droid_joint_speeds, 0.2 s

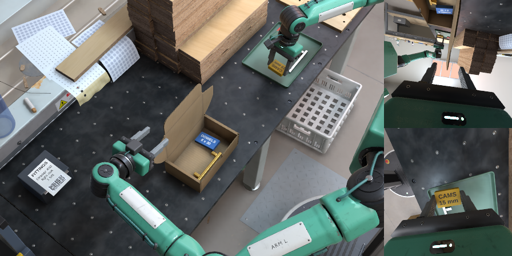R joints 55 60 -69 116 75 -78 -24, 496 -263 918, 5 17 -98, 97 -24 0, 59. L joints 63 51 -59 70 146 -84 95, 648 289 1103, -11 -96 -26, 99 -11 0, 56. Torso joints 701. Base. Camera 168 876 2308, 28 -46 -84, -87 -50 -2

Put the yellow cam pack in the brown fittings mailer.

[0.02, 0.01, 0.02, 0.02, 0.02, -0.03, 0.01, 0.48, 0.00, 0.00, 0.00, 0.00, 0.00, 0.00, 0.00, 0.49, 0.000, 0.000, 0.000, 0.00]
